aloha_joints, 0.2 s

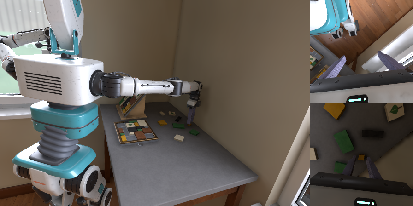R joints 85 54 -94 34 -85 83 -92, 519 -602 35, 0 0 -100, 95 -31 0, 42. L joints 126 64 -85 133 128 -105 75, 260 240 272, 0 0 -100, 0 100 0, 128. Torso joints 345. Base. Camera -594 -563 548, 92 19 -35, 23 -97 9
[2.197, 1.124, -1.476, 2.329, 2.241, -1.837, 1.312, 1.00, 1.477, 0.944, -1.635, 0.598, -1.490, 1.448, -1.602, 0.33, 0.345, 0.000, 0.000, 0.000]

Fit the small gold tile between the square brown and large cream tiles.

[2.197, 1.125, -1.476, 2.330, 2.241, -1.837, 1.312, 1.00, 1.454, 0.948, -1.633, 0.613, -1.487, 1.419, -1.601, 0.33, 0.345, 0.000, 0.000, 0.000]
